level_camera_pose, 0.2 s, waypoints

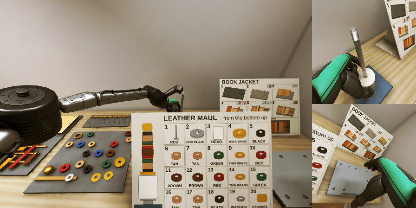R 446 214 191, 0 100 0, 33 0 95, 96, tips 15 -12 123, 21 106 124, 4 106 125, -13 107 122, -28 104 102. L 116 356 484, 44 88 -17, -36 0 -93, 42, tips 15 -7 124, 15 -86 125, 6 -44 69, -10 -41 61, -22 -40 55. Base. Camera 465, 0 49 87, 100 1 0
R611553298500600500533500595096t500500500i500500500m500500500r500500500l500500500 L529589371544588483464500407042t500500500i500500500m500500500r500500500l500500500 B500500500

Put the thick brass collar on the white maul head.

L529589371544588483464500407043m500500505r500502503l501501503
